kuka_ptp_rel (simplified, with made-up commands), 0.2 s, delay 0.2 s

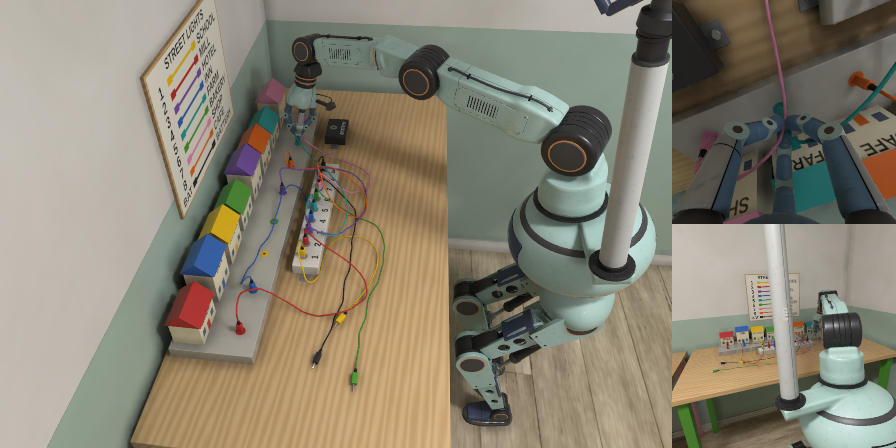R joints 27 66 27 16 73 -71, 647 -290 833, 17 13 -98, 74 63 21, 2, tips 0 -8 145, 8 5 146, -8 5 145. Torso joints 211. Base. Camera 331 1077 1790, 11 -71 -69, -99 -13 -2

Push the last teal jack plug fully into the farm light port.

PTP_REL {A1 0.08, A2 0.06, A3 0.26, A4 0.05, A5 -0.26, A6 -0.17}
GRIP(0.0)
